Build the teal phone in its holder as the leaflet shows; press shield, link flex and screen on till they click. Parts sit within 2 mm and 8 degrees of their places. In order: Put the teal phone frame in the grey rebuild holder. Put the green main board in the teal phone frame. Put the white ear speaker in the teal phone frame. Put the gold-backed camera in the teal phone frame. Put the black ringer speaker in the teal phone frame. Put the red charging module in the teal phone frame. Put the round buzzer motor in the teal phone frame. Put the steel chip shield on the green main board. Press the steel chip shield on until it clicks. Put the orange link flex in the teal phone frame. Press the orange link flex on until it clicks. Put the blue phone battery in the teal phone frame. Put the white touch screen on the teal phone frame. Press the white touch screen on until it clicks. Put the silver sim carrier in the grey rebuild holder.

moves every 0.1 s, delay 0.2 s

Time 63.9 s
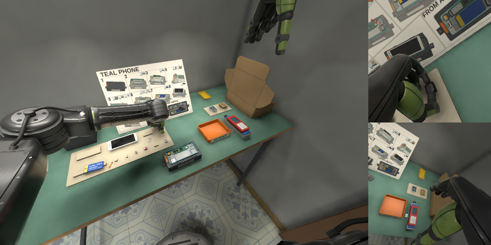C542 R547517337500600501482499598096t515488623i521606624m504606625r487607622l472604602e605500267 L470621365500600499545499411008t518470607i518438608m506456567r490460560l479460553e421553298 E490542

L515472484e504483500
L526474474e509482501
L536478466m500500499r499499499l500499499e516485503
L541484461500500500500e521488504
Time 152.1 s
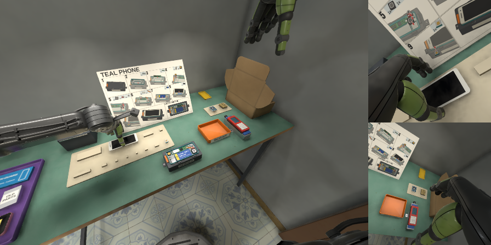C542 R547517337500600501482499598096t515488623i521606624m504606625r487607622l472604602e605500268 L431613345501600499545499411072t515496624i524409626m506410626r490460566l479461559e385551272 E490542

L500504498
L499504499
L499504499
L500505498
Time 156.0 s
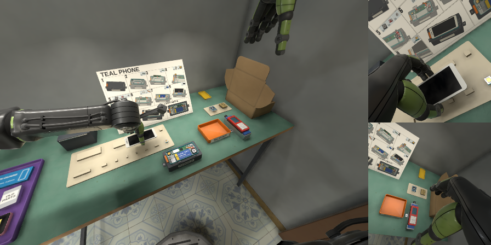C542 R547517337500600501482499598096t515488623i521606624m504606625r487607622l472604602e605500267 L462602336501600500545500411055t515489624i523419625m506420625r490459557l479460552e401545287 E490542

L559498483499501499500e550499524
L557502483r500498499l500499499e551503520
L548507485e546506515
L536511488e536507510
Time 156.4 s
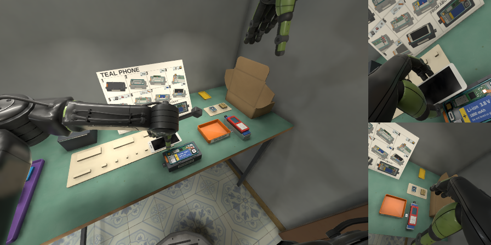C542 R547518337500600501482499598096t515488623i521606624m504606625r487607622l472604602e605500267 L488602329501600499545499411055t515489624i523419625m506420625r490458556l478459551e423545298 E490542

L521513493500501499500
L508513497
L501507499
hold
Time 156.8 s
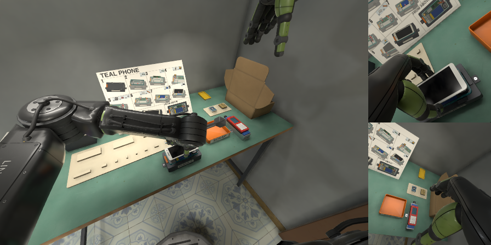C542 R547518337500600501482499598096t515488623i521606624m504606625r487607622l472604602e605500267 L499608326501600499544498410055t515489624i523419625m506420625r490457556l478458550e433548301 E490542

L499499499
hold
hold
L499501499500500501500
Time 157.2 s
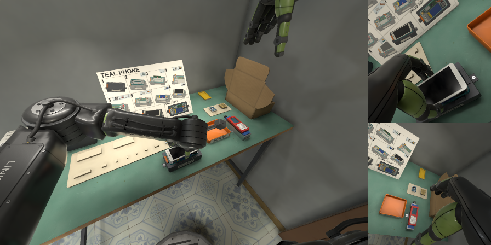C542 R547518337500600501482499598096t515488623i521606624m504606625r487607622l472604602e605500267 L499608326502600499544498410055t515489624i523419625m506420625r490457556l478458550e433549301 E490542

L498503498500501502500
L498504498
L499504499
L499504499
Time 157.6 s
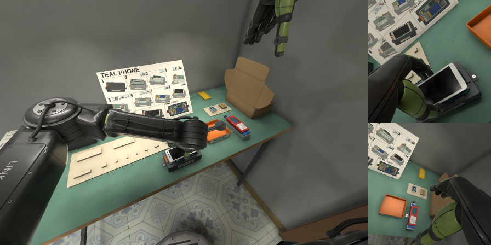C542 R547518337500600501482499598096t515488623i521606624m504606625r487607622l472604602e605500267 L499610326500600498543499410055t515489624i523419625m506420625r490457556l478458550e434549301 E490542

L499503499
L499502499
L499502499
L499502499
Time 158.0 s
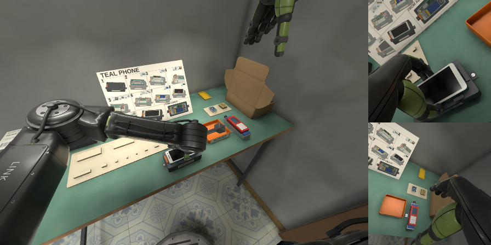C542 R547518337500600501482499598096t515488623i521606624m504606625r487607622l472604602e605500267 L499612326500600499543499410055t515489624i523419625m506420625r490457556l478458550e434551301 E490542

L500501499
L499499499
hold
L499499499
hold
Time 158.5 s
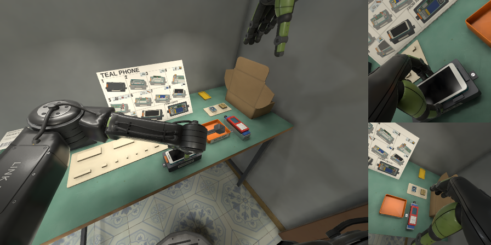C542 R547518337500600501482499598096t515488623i521606624m504606625r487607622l472604602e605500267 L499612326500600499543499410055t515490624i523420625m506420625r490457556l478458550e434551301 E490542

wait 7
Lt499491499i501503500
hold
hold
Lt500495500i500502500m500502500
Lt501500500i499500500m500501500
Lt500502500i499498500m500498500
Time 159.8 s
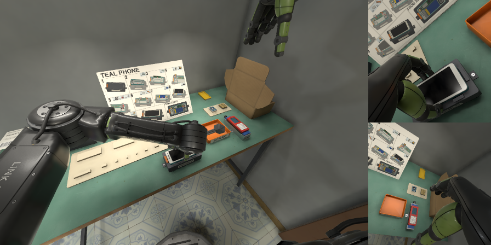C542 R547518337500600501482499598096t515488623i521606624m504606625r487607622l472604602e605500267 L499612326500600499543499410055t514490624i524419625m506420625r490457556l478458550e434551301 E490542

Lt500504500i499496500m500496500
Lt500505500i500493500m500493500r500501502l500501501
Lt500503500i500495500m500495500r500504504l501502505
Lt500501500r500501505l500501504
Lt500499500r500501503l501502504
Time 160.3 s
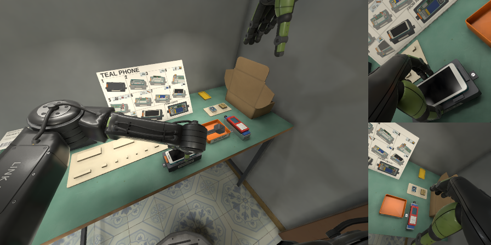C542 R547518337500600501482499598096t515488623i521606624m504606625r487607622l472604602e605500267 L499612326500600499543499410066t515494624i523414625m506414625r490458557l478459551e434551301 E490542

L499498499r500499505l500501504
L499495499l501501504
L499492499l500499503
L499489499r500500502l501500502
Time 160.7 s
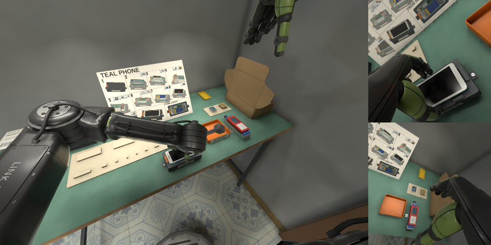C542 R547518337500600501482499598096t515488623i521606624m504606625r487607622l472604602e605500267 L499612326500600498543499410066t515494624i523413625m506413625r490459563l478461557e434551301 E490542

L500490499l500500501
L500494499r500501501
Lr500501501
hold
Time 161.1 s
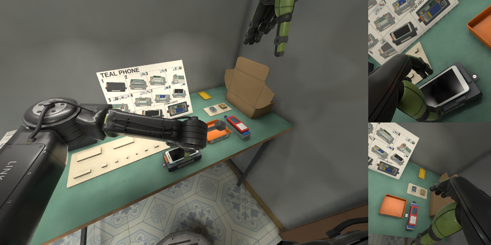C542 R547518337500600501482499598096t515488623i521606624m504606625r487607622l472604602e605500267 L499608326500600499543499410066t515494624i523413625m506413625r490459565l479461559e434549301 E490542

hold
L499499499t500487500i500512500m500512500
hold
Lt500488500i500512500m500512500
Lt500490500i500511500m500511500
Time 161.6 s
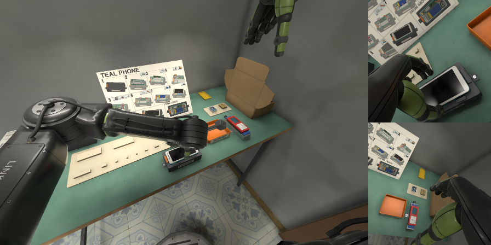C542 R547518337500600501482499598096t515488623i521606624m504606625r487607622l472604602e605500267 L499608326500600498543499410048t515485624i523422625m506422625r490460566l478461560e434549301 E490542

Lt500492500i500505500m500505500
Lt500498500i500505500m500505500
Lt500497500
Lt500499500
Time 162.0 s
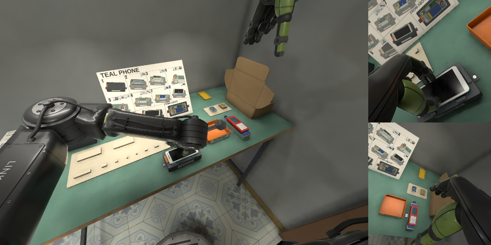C542 R547518337500600501482499598096t515488623i521606624m504606625r487607622l472604602e605500267 L499608326500600498543499410030t515476624i523431626m506431625r490460566l478461560e434549301 E490542

Lt501493499i500504499m500504499r500500497l501500498
Lt500499500i500502500m500501500r500500499l501500500
L499498499i501500500r500500501
L499495499501500499500i500498500l500500501
L499495498r500500501
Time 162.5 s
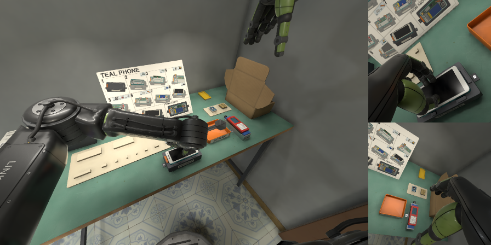C542 R547518337500600501482499598096t515488623i521606624m504606625r487607622l472604602e605500267 L499608326500600498543499410023t515472624i523434625m506434625r490460565l479461559e434549301 E490542

L499499498m500499500
L499502499
L499504499
L499505499
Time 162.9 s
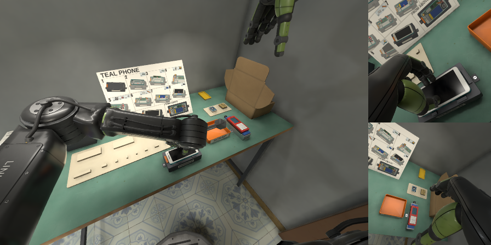C542 R547518337500600501482499598096t515488623i521606624m504606625r487607622l472604602e605500268 L499607326501600499543499410026t515474624i523433625m506433625r490460566l479461559e433549301 E490542

L499505499
L499504499
L500504499
L499507499
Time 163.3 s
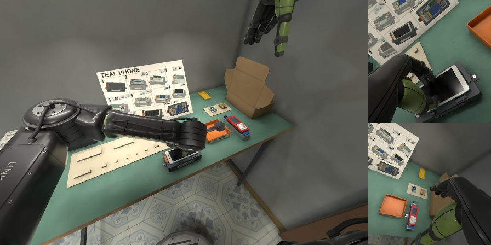C542 R547518337500600501482499598096t515488623i521606624m504606625r487607622l472604602e605500267 L499610326501600499543499410027t515474624i523432625m506432625r490460566l479461559e433550301 E490542

L499509498
L499511498
L499513499t501497500i500501500m500501500r500500499
L498514499t502492499i500503500m500503500r500500497l500500498
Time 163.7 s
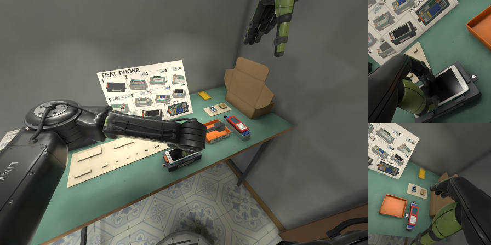C542 R547518337500600501482499598096t515488623i521606624m504606625r487607622l472604602e605500268 L499610327501600500543499410026t514474624i523432625m506433625r490460566l479461559e433551302 E490542

L498516499t502492499l501500497
L499500501500500500500r500500497
L498500500i500503499m500502499r500500497l501499497
Li500503499r500500497
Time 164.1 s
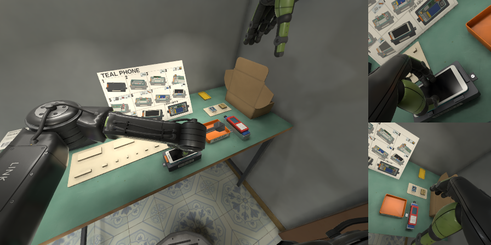C542 R547518338500600501482499598096t515488623i521606624m504606625r487607622l472604602e605500269 L499610327502600500543499410021t514471623i524433625m506435625r490460563l479461557e433551302 E490542

L499500498500500501500r500500497l500500498
Lr500500497l500500498
Ll500500498
Lt500501500m500499500r500499498l500499498
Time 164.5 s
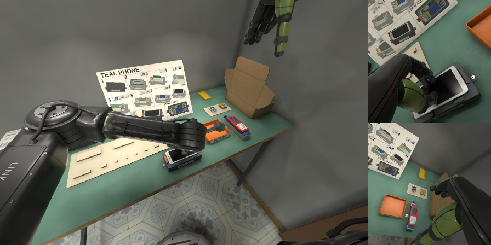C542 R547518337500600501482499598096t515488623i521606624m504606625r487607622l472604602e605500267 L499610326501600499543499410014t516465623i523437624m506437624r490460560l479460554e433551301 E490542

L498493499t500503501i500499501m500498501
L498484498t500504501i500498501r499498500l500499500
L499484498t499508502i500496501m500497502r500501505l500502504
L499491499r500501504l500501504
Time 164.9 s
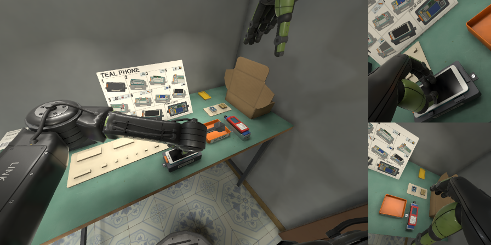C542 R547518337500600501482499598096t515488623i521606624m504606625r487607622l472604602e605500267 L498609326501600499543499410016t515467623i524436625m506436624r490459558l479460552e433550301 E490542

L499497499l501502504
Lt500502500r500500502l500500502
Lr500500502l500500502
Lr500500502l500500502 B500500498
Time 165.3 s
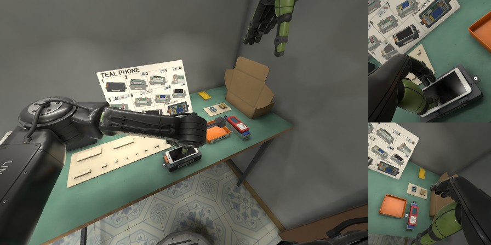C542 R547518337500600501482499598096t515488623i521606624m504606625r487607622l472604602e605500267 L498605326501600499543499410026t514474625i524433625m506433626r490460562l479461557e432549301 E490542

Lr500500502 B501500490
Lr500500502l501500501 B502501478
B503502465
B504503454
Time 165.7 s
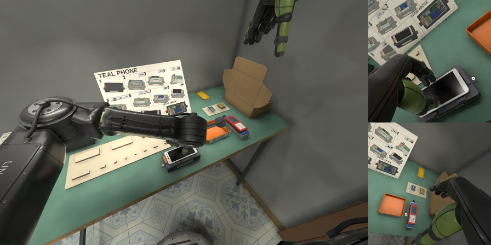C542 R547518337500600501482499598096t515488623i521606624m504606625r487607622l472604602e605500268 L499606326501600499543499410026t515474624i524433625m506433626r490460565l479461559e433549301 E490542

B505503444
B505503436
B506503430
B506503427
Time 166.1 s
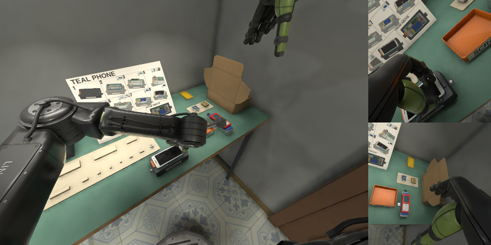C542 R547518337500600501482499598096t515488623i521606624m504606625r487607622l472604602e605500267 L499606326501600499543499410026t515474624i524433625m506433626r490460566l479461559e433549301 E490542

B506503425
B506503426
B506503430
B505503437
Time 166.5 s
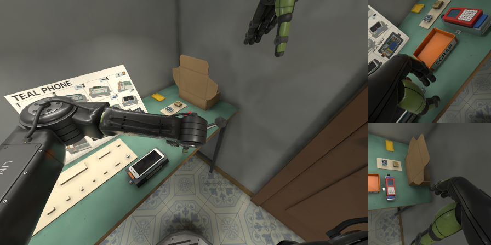C542 R547518337499600501482499598096t515488623i521606624m504606625r487607622l472604602e605500267 L499606326501600499543499410026t515474624i524433625m506433626r490460566l479461559e433549301 E490542

B505503444
B504502453
B503502464
B502501477
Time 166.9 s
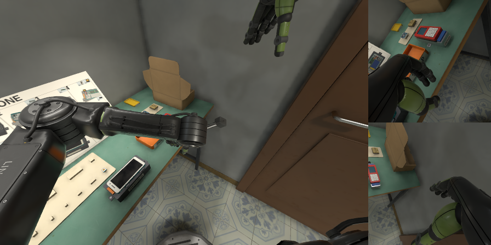C542 R547518337499600501482499598096t515488623i521606624m504606625r487607622l472604602e605500267 L499606326501600499543499410026t515474624i524433625m506433626r490460566l479461559e433549301 E490542

B501501489
hold
hold
hold
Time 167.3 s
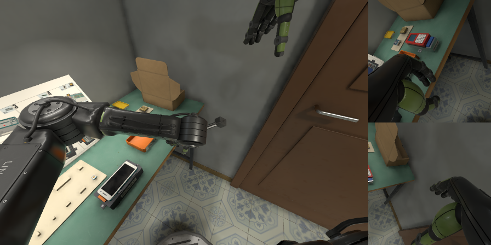C542 R547518337499600501482499598096t515488623i521606624m504606625r487607622l472604602e605500267 L498606326501600499543499410026t515474624i524433625m506433626r490460566l479461559e432549301 E490542

hold
hold
E512501
E538502
E571504
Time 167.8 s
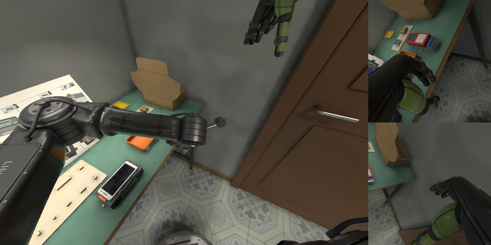C542 R548518337500600501483499599096t515488623i521606624m504606625r487607622l472604602e605500266 L500606326501600499542499409026t515474624i524433625m506433626r490460566l479461559e433549301 E491542

E603506
E627508
E639509
E638509
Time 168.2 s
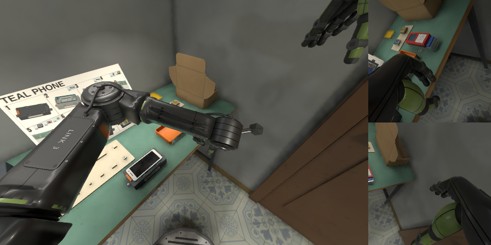C544 R586517312500600501522499598096t515488623i521606624m504606625r487607622l472604602e612499225 L537605320501600499505499400026t515474624i524433625m506433626r490460566l479461559e466548322 E513544

E625508
E599506
E564504
hold
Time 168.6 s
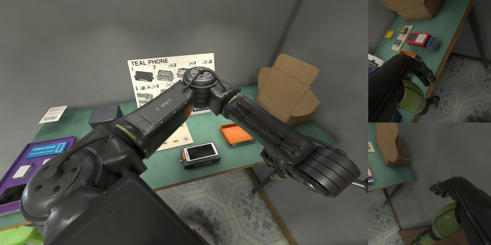C546 R617517255500600501570499571096t515488623i521606624m504606625r487607622l472604602e593499167 L580604288500600499451499413026t515474624i524433625m506433626r490460566l479461559e521547327 E545546

hold
hold
hold
hold
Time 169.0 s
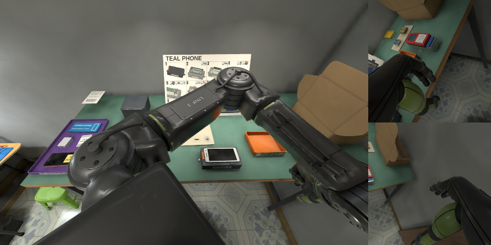C546 R619516242500600501578499563096t515488623i521606624m504606625r487607622l472604602e586498157 L586604279500600499441499419026t515474624i524433625m506433626r490460566l479461559e532547324 E552546

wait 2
Lt500502501i500497501m500501499
Lt500511502i498488502m499511490
Lt500524502i496474502m499522473
Lt501529499i495471499m500521459
Lt501527496i495476496m501511462
Li495486496m501503480
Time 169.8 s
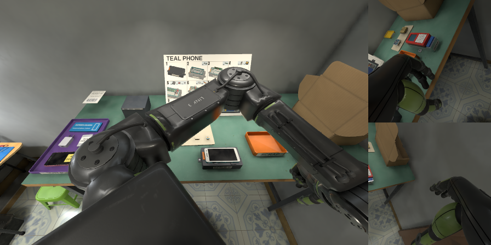C546 R619516241500600501578499563096t515488623i521606624m504606625r487607622l472604602e586498157 L586604279500600499441499419044t514491627i521413628m505451607r490460566l479461559e532547324 E552546

Lm501501493
Lm500499496
hold
hold
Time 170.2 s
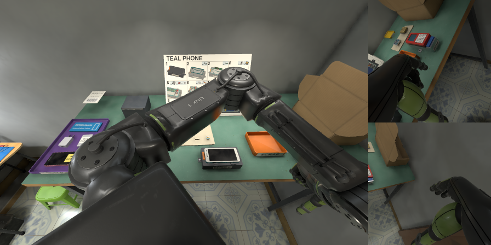C546 R619516241500600501578499563096t515488623i521606624m504606625r487607622l472604602e586498157 L586604279500600499441499419070t515511623i515394624m506458578r490460566l479461559e532547324 E552546

hold
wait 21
L496495502500505500500t500494501i500503501
L494491505500510500500t500484501i500512502
L491490509500516500500t500483497
